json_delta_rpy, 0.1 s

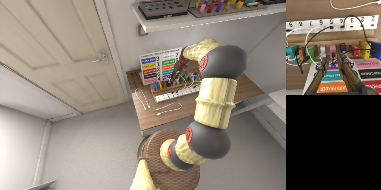R 641 -102 130, 7 2 -100, -26 97 0, 27. Base. Camera 45 191 817, 51 0 -86, 1 -100 0

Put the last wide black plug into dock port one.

{}
